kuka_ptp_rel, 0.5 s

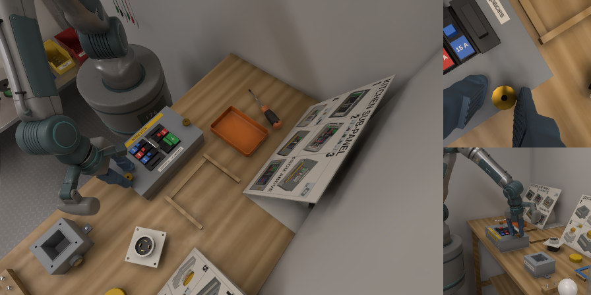R joints 41 18 114 19 45 83, 438 -277 88, 20 13 -97, 69 -73 5, 34. Torso joints 103. Base. Camera 781 -261 713, -30 34 -89, 76 65 -1

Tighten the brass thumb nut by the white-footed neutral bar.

PTP_REL {A1 -4.23, A2 4.52, A3 -7.63, A4 -9.06, A5 11.85, A6 -49.63}
